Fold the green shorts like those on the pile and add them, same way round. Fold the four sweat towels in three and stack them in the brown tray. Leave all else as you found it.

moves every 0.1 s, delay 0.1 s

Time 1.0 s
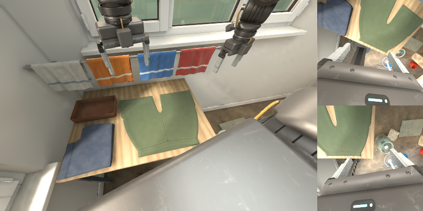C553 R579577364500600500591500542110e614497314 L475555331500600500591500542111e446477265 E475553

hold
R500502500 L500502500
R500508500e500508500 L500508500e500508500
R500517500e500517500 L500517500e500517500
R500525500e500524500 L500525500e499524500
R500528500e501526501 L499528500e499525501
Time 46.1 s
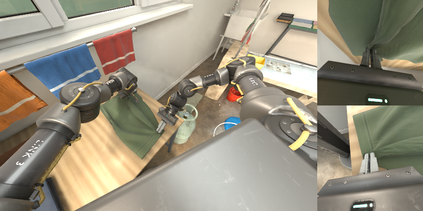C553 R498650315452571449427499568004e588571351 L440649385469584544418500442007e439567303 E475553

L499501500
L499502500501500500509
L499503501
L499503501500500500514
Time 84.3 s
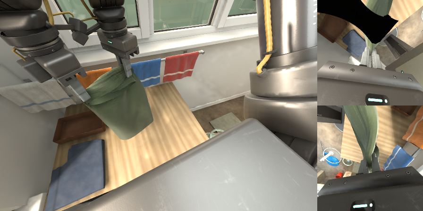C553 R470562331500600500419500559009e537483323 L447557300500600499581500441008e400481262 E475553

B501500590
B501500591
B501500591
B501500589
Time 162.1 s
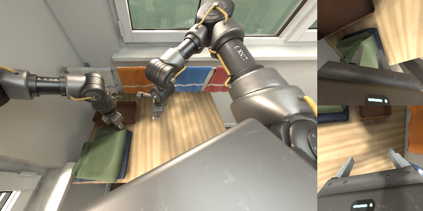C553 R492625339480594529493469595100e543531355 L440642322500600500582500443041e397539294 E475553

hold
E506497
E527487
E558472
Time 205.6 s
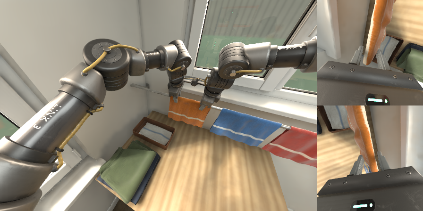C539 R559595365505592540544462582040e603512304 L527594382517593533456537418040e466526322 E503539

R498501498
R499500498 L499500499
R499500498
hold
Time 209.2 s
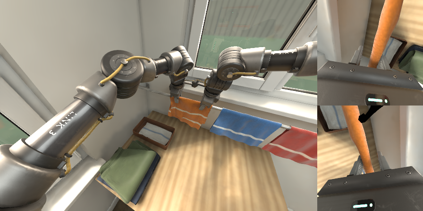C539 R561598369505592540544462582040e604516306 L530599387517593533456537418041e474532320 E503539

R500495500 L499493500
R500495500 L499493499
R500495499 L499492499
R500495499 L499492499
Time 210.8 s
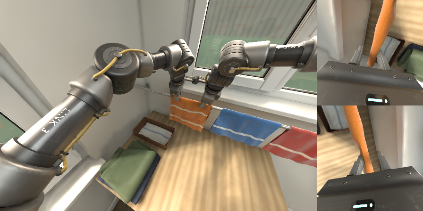C539 R561593369505592539543463582041e603513305 L529594385517593533456537418041e472528320 E503539

hold
hold
hold
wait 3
L500498501
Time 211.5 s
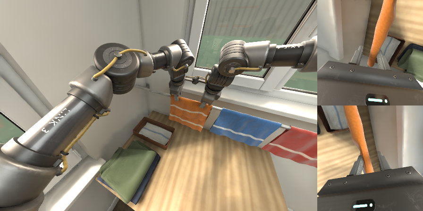C539 R561593369505592539543463582041e603513305 L529594385517593533456537418041e472528320 E503539

R501500501
R499502497 L498500497
R497504493 L496503493
R495505489 L494504489
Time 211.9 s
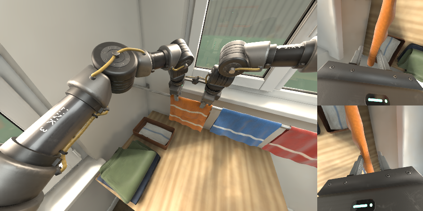C539 R560594368505592540544462582040e603513305 L528594384517593533456537418040e471527320 E503539

R493505488 L493504489
R495503492 L495502491
R497502496
R500502500 L500502500
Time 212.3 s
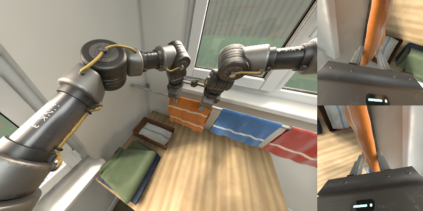C539 R559595364505592540544462582040e604514305 L527595380517593533457537418040e465526323 E503539

R501503501 L501504502
R501503501 L501506502
R501503501 L501505501
hold
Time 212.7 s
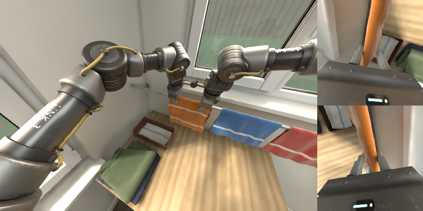C539 R559597364505592540544462582040e603514305 L527597381517593533456537418040e464527323 E503539

L500501500
hold
hold
hold
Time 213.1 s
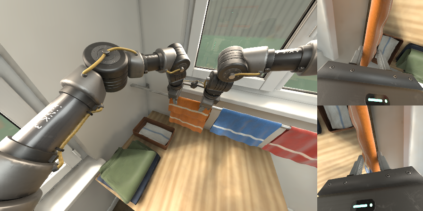C539 R559597365505592540544462582040e604515305 L527597381517593533456537418040e465528323 E503539

hold
R499500500
hold
hold
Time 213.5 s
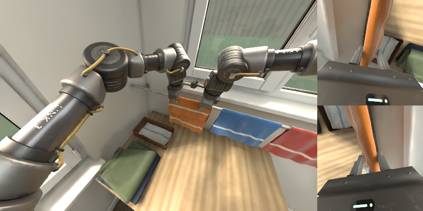C539 R559597365505592540544462582040e604515305 L527597381517593533456537418040e465528323 E503539

hold
hold
R501498502 L501498502
R502497505500500500496 L502497504500500500496
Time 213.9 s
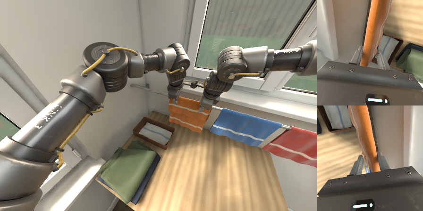C539 R559597365505592540544462582040e604515306 L527597381517593533456537418040e465528323 E503539

R503497506 L503497505
R503498505 L503498504500500500496
R502499502500500500496 L502499503500500500496
hold
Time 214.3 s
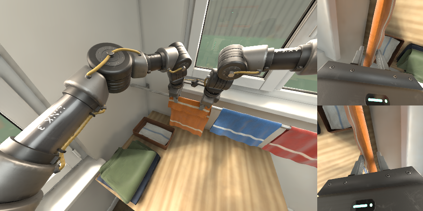C539 R560596367505592540544462582032e604515305 L528596383517593533456537418032e468528322 E503539

R499500500500500500496 L500500500500500500496
hold
R499500500500500500496 L499500499500500500496
R500499499 L499499499
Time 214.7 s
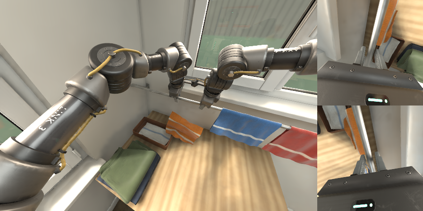C539 R560596367505592540544462582024e604515306 L528596383517593533456537418024e468528322 E503539

R500497499500500500496 L499497499500500500496
R499495498 L499495499
R499494498500500500496 L499494498500500500496
R498493497 L499494497
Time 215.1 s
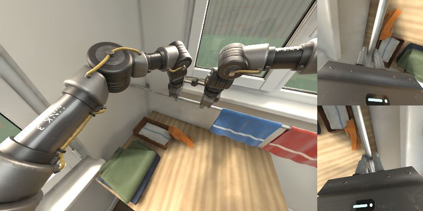C539 R559595366505592539544463582016e604514305 L528595383517593533456537418017e468528322 E503539

R499492498500500500496 L499492497500500500496
R499491497 L498491497
R498490497501500500496 L498490497
R498489497 L498489496
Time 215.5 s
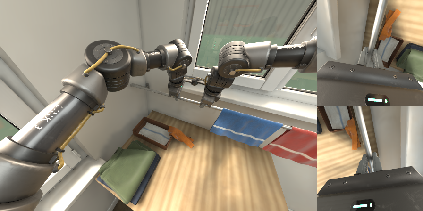C539 R559594365505592538543464582016e603513304 L527595381517593532456536418016e467526320 E503539

R498488496 L498488496
R498487496 L498487495
R498486496 L497486495
R497485495 L497485495502500499500
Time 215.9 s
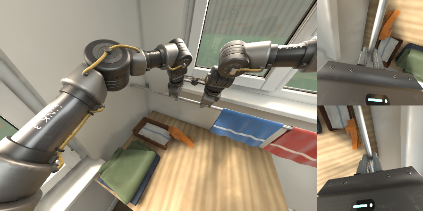C539 R559594364505592538543464583016e603513303 L527594381517593531457536417017e466526320 E503539

R497484495 L497484495
R497483495 L497484494
R497483494 L497484494
R497483494 L498484494
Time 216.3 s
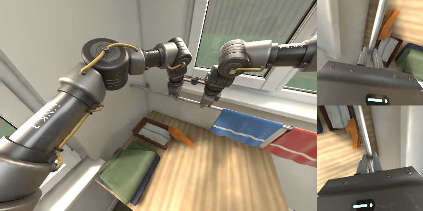C539 R559594364505593538543464583016e603513303 L527594380517593532457536417017e465525320 E503539

R497483494 L498485494
R497483494 L498484494
R497481494 L497482493
R497479493 L497480493
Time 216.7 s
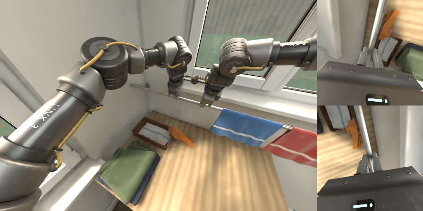C539 R558593364505593538543464583016e603512302 L526593380517594531457535417017e465525319 E503539

L497481493
R498484494503501499506 L497491493501500501497
R500501497500500499506
R501505503499500500500
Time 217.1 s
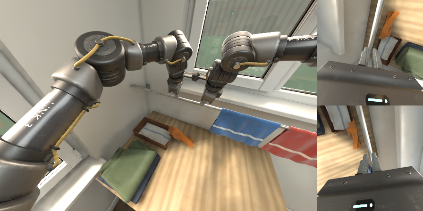C539 R558587364505591541544461581008e604510304 L527587381518592534457538418009e465522322 E503539

R502504504499500500497 L501504503499500500497
R500501500
L499498497
hold
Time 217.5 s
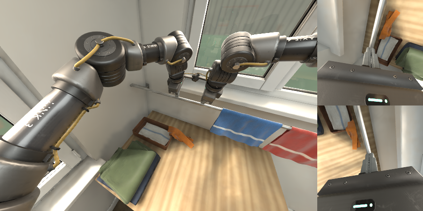C539 R558588364505592540544462582000e603510302 L526588380517593533457537418000e465522320 E503539

hold
hold
R495494490500500500511 L495494491500500500511
R488487477499500500524e496483491 L488486478500500500524
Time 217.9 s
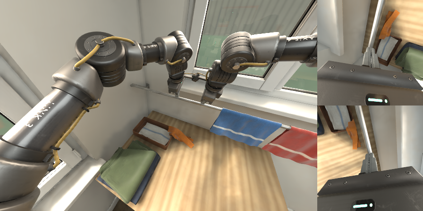C539 R558588364505592540544462581000e603510303 L526588380517593533457537418000e465522321 E503539

R483485468e493480489 L483484470e468477500
R482492465499500499524e492484492 L480491467499501500539e470480499
R482506465498500499500e491493499 L480507466498501501500e470490502
R484519469496501499513e488500506 L482519469497500501523e473498504
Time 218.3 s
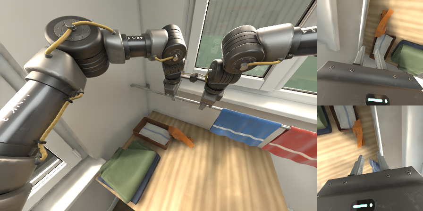C539 R552584352506592539544462582039e601504300 L520584369517593533457537418036e455516322 E503539

R486530475495501499500e486507512 L485530475e480506506
R489535481496502499503e486512515 L488534483498500501500e487512508
R492539486497503499500e487518519 L491538489498500501503
R495543489497503499503e487523521 L494540493499500501506
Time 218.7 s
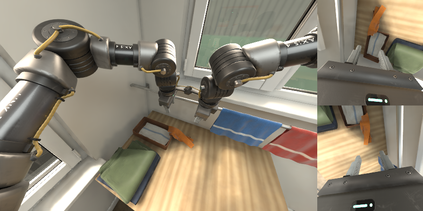C539 R547595342508594535545466583054e596505303 L514595359516594531456535417055e445517323 E503539

R497548493497504499500e487528522 L496544496
R499551495497504499503e486532522 L497546498
R499552497497504499500e487534521 L498547499
R499550498498504499500 L498545500
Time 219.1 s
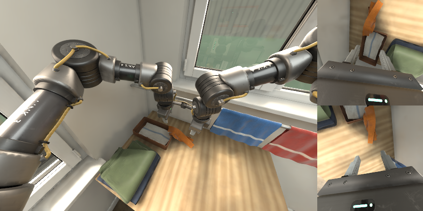C539 R546614339511595530549468582060e590516312 L513612358515594530456534417058e445527327 E503539

R501549501498505499500 L499544503501500499500
R503548504498505499500 L501543507501500499503
R507547509498505499500 L504542511501500499500
R508545512498504500500 L506540515501500499500
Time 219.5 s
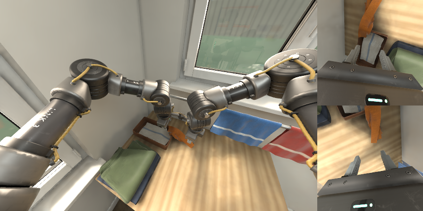C539 R546634340514595527553470579060e586531319 L513630360516594531456535417058e446539331 E503539

R509544514498504500500e500534507 L507539517502500499500
R509542515498504499500e497532506 L507537518
R508539514498505499500e496531505 L507535518502501499500
R508538514499505500500e500532503 L507533519
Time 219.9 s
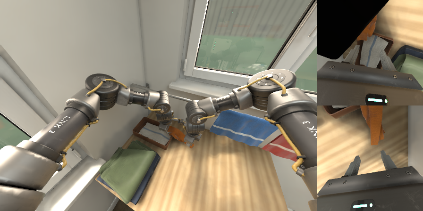C539 R550651346516596523558472577060e585545322 L515645366517593532457536418061e449552332 E503539

R509535515500504500500e504534501 L508530520502500499500
R511534516500504500500e506535499 L510528521502500499500
R511531516500504500500 L511526522502500499500
R509527516501504500500 L510523521502500499500
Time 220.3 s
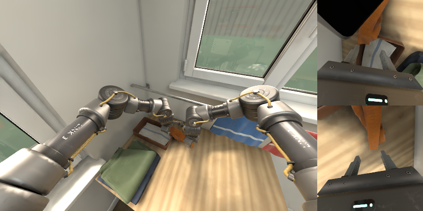C539 R553665352518596520562473573060e586558323 L519657374518592534457539419061e455562330 E503539

R505516511 L506514515
R502507504
hold
hold
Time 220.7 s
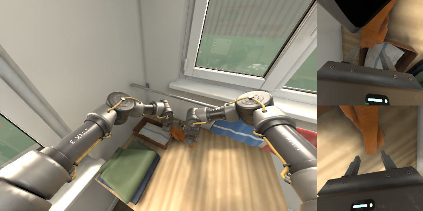C539 R555670355519596521564472572060e585564323 L521662379519592535457540419061e460568328 E503539

hold
R501511501496502504492 L501512503497500501490
R503522502493503507490 L502525506495500503486
R505530502494503506500 L503533506495500502500
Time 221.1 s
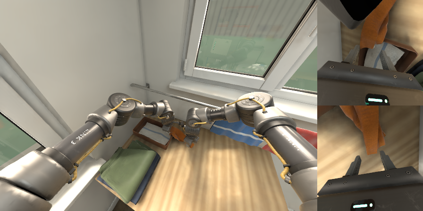C539 R556673356516597518566476571050e586565323 L521664380518593533457538418061e462569328 E503539

R505529503 L504530506
R503524501 L502524504
R501517501 L501518502
R500510500 L500511501501499500497
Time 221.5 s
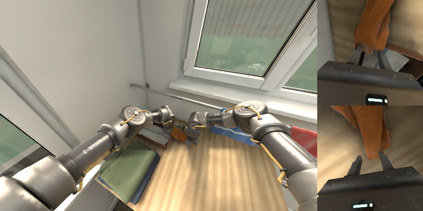C539 R557683356513598514568481571050e586574321 L522675382517594530456535417047e470580322 E503539

R500505501500500500488 L500506500500499501490
R501502501 L501502501
R502500502500500500477 L501500501500500500490
R502500502 L500500502
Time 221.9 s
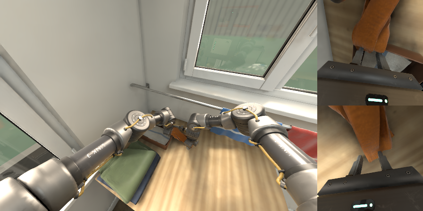C539 R557685357513598514568481571037e586576321 L522678382516594530457534417030e474584320 E503539

R502500503500500500486e504505497 L500499503501500500490
R502500503
R504501502500500500492 L502499502500500500492
R503501502 L502500501
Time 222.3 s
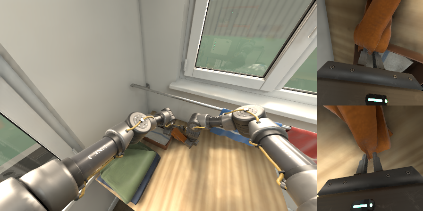C539 R559686358513598514568481571010e587578320 L523678383516594531456535417011e476585319 E503539

R502501502500500500497 L501499501500500500497
hold
R500500500500500500505 L500500500500500500504
hold
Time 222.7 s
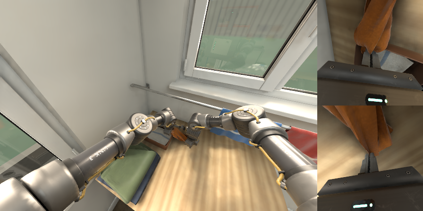C539 R559686359512598514568481571002e587578320 L523678384516594531457535417004e477585318 E503539

R501500500500500500495 L500500500500500500495
hold
hold
hold
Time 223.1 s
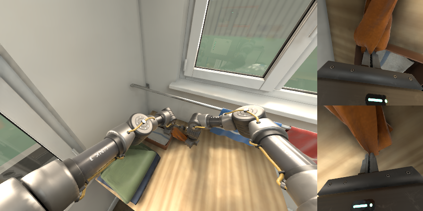C539 R559686359512598514568481571002e587578320 L523678384516594531457535417004e477586318 E503539

hold
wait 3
R499495499 L500497499
R498487499 L499491498
R497475497 L497481495
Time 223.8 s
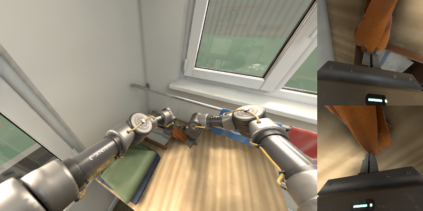C539 R559685358513598514568481571002e587578320 L523677383516594531457535417004e477585318 E503539

R494462494 L496471492
R492453490 L494462488
R490450488e505464503 L491458483
R492460489 L492464484
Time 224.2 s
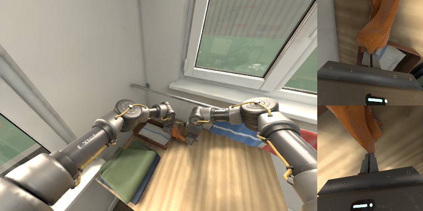C539 R557671356512598514568481571002e591569321 L521666380516594531457535417004e467575325 E503539

R495478493 L495480490
R499494497
hold
hold
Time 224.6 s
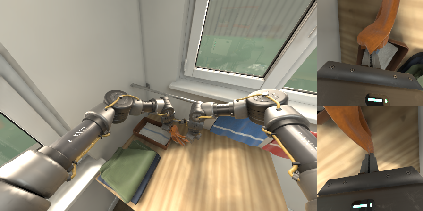C539 R555662354513598514568481571002e592561321 L519658377516594531457535417004e459567329 E503539

hold
hold
hold
R499500500
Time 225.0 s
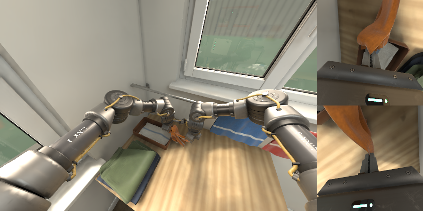C539 R555662354512598514568481571002e592561321 L519659377516594531457535417004e459567329 E503539

hold
hold
hold
R502493494501499499500 L499494496
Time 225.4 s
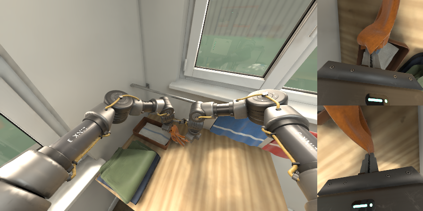C539 R555662354512598514568482571002e592561321 L519659377516594531457535417004e459567329 E503539

R504486489501497498500 L498488492
R505480485501496498500 L498483489
R504479484501496498500 L498482487
R504478484502496498500 L498481486499501500500
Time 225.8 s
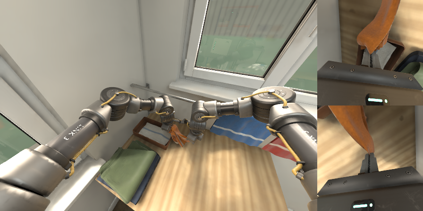C539 R556657349514598516565479573002e594558321 L519654374516594531457535417004e457564330 E503539

R504478484502496498500 L498481486
R505477483502495498500 L498480486
R504476482502495498500e507479496 L498478485
R504475482501495499500e502470496 L497477483499500500500
